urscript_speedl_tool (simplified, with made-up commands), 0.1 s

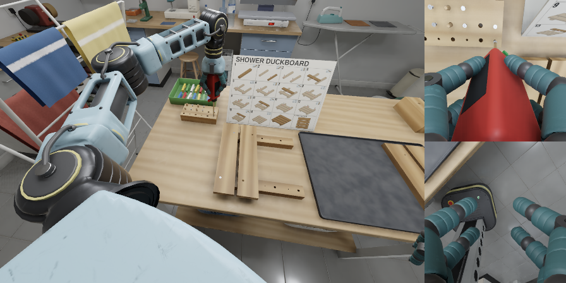R 457 405 -2, -1 100 0, 66 1 -75, 35, tips 19 -26 131, 19 26 131, -19 26 131, -19 -26 131. L 5 366 563, 1 100 -1, 99 -1 -14, 16, tips 21 16 129, 19 -17 130, -19 -16 129, -19 18 130. Base. Head 37 52. Camera 555, 0 78 62, 100 0 0

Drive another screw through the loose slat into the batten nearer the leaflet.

right: speedl(in_tool([0.000, 0.000, 0.000, 0.00, 0.00, 0.00]), a=5)
right: rq_move(175)
right: set_thumb([0.000, 0.000, 0.000])
right: set_index([0.000, 0.000, 0.000])
right: set_middle([0.000, 0.000, 0.000])
right: set_ring([0.000, 0.000, 0.000])
left: speedl(in_tool([0.002, 0.000, -0.036, 0.00, 0.00, 0.00]), a=5)
left: rq_move(251)
left: set_thumb([0.000, 0.000, 0.000])
left: set_index([0.000, 0.000, 0.000])
left: set_middle([0.000, 0.000, 0.000])
left: set_ring([0.000, 0.000, 0.000])
set_base([0.000, 0.000, 0.00])
set_head([0.00, 0.00])
